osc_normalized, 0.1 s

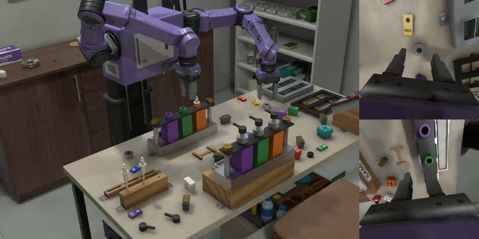R 420 -70 215, 0 0 -100, -100 7 0, 34. L 430 376 62, 0 0 -100, 55 84 0, 58. Base. Camera 1576 -1066 926, -68 56 -47, 65 76 -5

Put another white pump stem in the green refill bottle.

[0.068, -0.153, 0.004, 0.002, 0.001, -0.059, 0.28, 0.000, 0.000, 0.000, 0.000, 0.000, 0.000, -0.22, 0.000, 0.000, 0.000]
